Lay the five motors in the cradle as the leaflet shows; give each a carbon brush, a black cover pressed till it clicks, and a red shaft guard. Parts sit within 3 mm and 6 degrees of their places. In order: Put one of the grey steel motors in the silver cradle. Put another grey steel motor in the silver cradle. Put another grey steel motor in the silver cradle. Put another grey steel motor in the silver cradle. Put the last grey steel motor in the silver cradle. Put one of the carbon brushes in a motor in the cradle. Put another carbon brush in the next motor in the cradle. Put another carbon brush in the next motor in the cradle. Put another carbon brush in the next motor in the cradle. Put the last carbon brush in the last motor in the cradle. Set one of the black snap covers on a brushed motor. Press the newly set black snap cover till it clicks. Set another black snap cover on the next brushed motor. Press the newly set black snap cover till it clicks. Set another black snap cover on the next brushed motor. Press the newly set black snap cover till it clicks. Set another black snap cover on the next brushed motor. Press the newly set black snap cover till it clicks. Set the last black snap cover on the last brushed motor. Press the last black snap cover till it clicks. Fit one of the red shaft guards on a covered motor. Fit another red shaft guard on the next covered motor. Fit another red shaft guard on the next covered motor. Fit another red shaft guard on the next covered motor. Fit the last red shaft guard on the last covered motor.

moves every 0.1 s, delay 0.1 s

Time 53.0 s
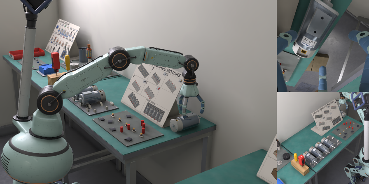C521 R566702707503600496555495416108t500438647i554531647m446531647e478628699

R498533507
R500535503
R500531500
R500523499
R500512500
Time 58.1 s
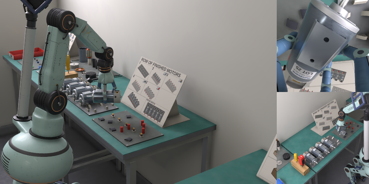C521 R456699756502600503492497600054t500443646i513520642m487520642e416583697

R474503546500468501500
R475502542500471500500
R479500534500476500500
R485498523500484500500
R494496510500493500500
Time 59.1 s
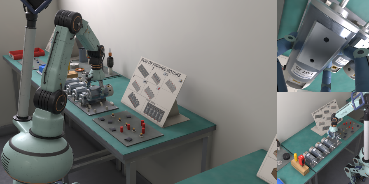C521 R444703776501600503446498584054t500443646i513520642m487520642e420587710

R499514502491500495500
R499514501492500495500
R499517500494500496500
R499519500
R500516500
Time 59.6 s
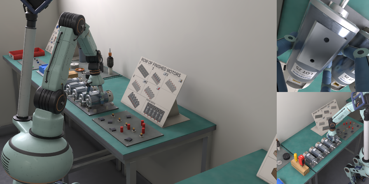C521 R444715777507599492446511583054t500444646i513521642m487521642e423592722

R500512499
R500503499
R499497500
R499497500
hold
R499501499500500500500i486481489m514481489
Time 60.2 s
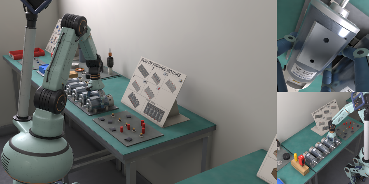C521 R444719777507599492446511583053t500444646i512521641m488521642e424593724

R499500500t500527497i496487496m505486496
R499498500t500508501i518500505m482500505
R499496500t500495501i537510506m463510506
R499495500t500494500i542513504m457513504
R500495502t500494500i538513499m453514501
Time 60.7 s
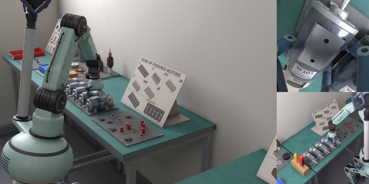C521 R443718776507599492445511583070t500441647i528525646m480524645e423593723

R501495503i540512497m450515498
R501484503t500499500i545513495m444516495
R501470503i549514493m438518492
R499462500i533510493m457511490
R499459500i499500500m503497500
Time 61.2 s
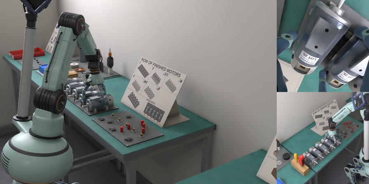C521 R444706777507599492446511583137t500438647i572538642m424540640e421589717

R500464499i484494505m520492506
R500472499i482493505m522492507
R500484500i488495503
Ri494498501m507498501
hold
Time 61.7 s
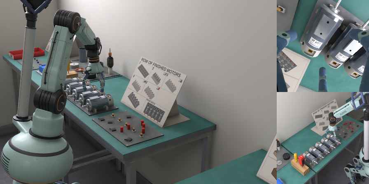C521 R444694777507599492446511583110t500438647i555531646m445532646e419586710

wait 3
Rt500497501i502501501m497501501
Rt500491501i507504501m492504501
Rt500485501i513508501m486507501
Rt500485500i514508500m486508500
Rt500491499
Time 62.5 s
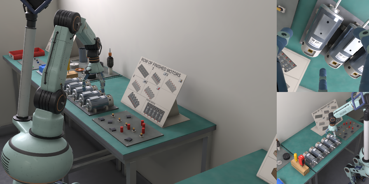C521 R444694777507599492446511583138t500423648i567539647m433538647e419586711

Rt500495499i504502499
hold
hold
R502500486502500502500t500505500i495497500m505497500
R504500472505500504500t500512500i490494500m510494500
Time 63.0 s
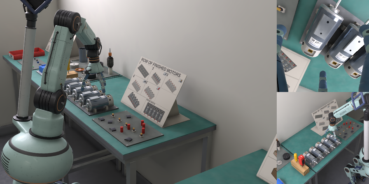C521 R444694775506600493446509583142t500419647i570540647m430540647e418586708

R505499466506500504500i490494500
R504499469505500504500t500509499i491495499m509495499
R502500482t500506499i491495499m509495499
Rt500506500i490494500m509495500
R501501500500500500500t500506500i489494500m510494500
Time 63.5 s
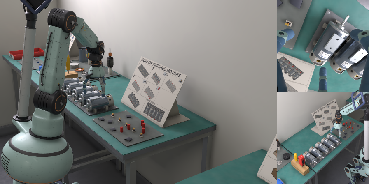C521 R445694763501600500445500584111t500434646i554531646m446531646e415582697

Rt500507500i489494500m511494500
R500500500t500508500i489494500m510494500
Rt500508500i489494498m510494500
Rt500508500i489494494m510494495
Rt500508500i490494490m510494492
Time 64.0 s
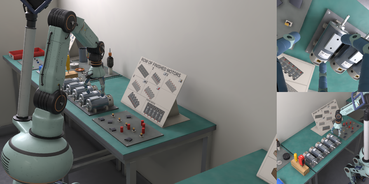C521 R445694763501600500445500584079t500446647i537522644m461523646e415582697

Rt500509500i489493488m512493487
Rt500511496i490494492m511494490
Rt500512493i490494496m510494494 B500501500
Rt500512490i491495499m509495498 B499504500
Rt500512489i495497499m510494499 B496509500
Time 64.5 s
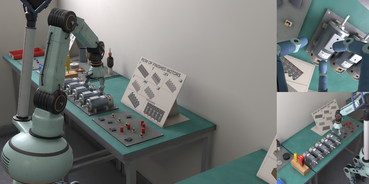C521 R445694763500600500445500584044t500463640i522512633m477513633e415582698

Rt500510492i495497499m505497499 B494516499
Rt500508496i495497500m505497500 B492522499
R499500501t500506499i496498500 B490527499
Rt500505500 B488530499
Rt500505500 B487532499
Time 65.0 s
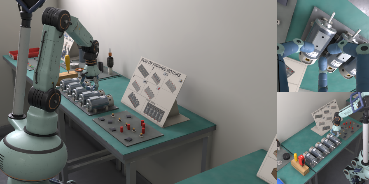C521 R435694771500600500446500584025t500475633i516509633m484509633e404582705

Rt500506500 B486534499
Rt500505500 B486535499
Rt500501499i497498498m503498498 B487534499
Rt500504497i492495495m508496495 B488532499
Rt500501500i500500501m500501500 B489529499
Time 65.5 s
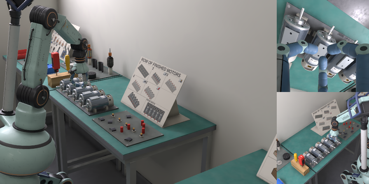C521 R418694782501600500446500584017t500481631i513507631m487507631e388582717

Ri502501501m498501501 B491524499
Rt500500502 B492519499
B494514499
B497508500
hold
